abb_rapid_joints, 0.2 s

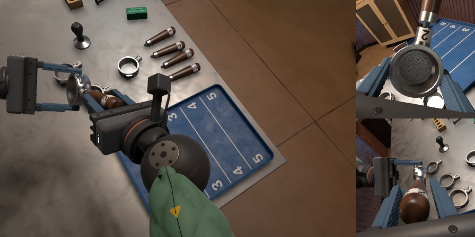R joints 124 31 -120 104 3 28 126, 752 107 307, 0 91 -42, 92 -17 -36, 42. L joints 105 69 -104 132 -147 34 -152, 733 211 222, 81 -50 -32, -58 -56 -59, 69. Torso joints 572. Camera 679 -119 708, 35 26 -90, 76 -65 11
T_ROB_R: MoveAbsJ [123.9,31.0,-120.1,103.8,3.5,27.8,125.7], vmax, fine, tool0;
T_ROB_R: g_MoveTo 41.9;
T_ROB_L: MoveAbsJ [105.3,69.2,-104.0,132.2,-146.7,33.6,-152.3], vmax, fine, tool0;
T_ROB_L: g_MoveTo 69.2;
Set_torso [571.8];

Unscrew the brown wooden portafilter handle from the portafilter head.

T_ROB_R: MoveAbsJ [123.9,30.9,-119.9,103.8,3.4,27.7,125.5], vmax, fine, tool0;
T_ROB_L: MoveAbsJ [105.2,69.4,-103.9,132.4,-147.0,33.5,-152.0], vmax, fine, tool0;
T_ROB_L: g_MoveTo 59.7;
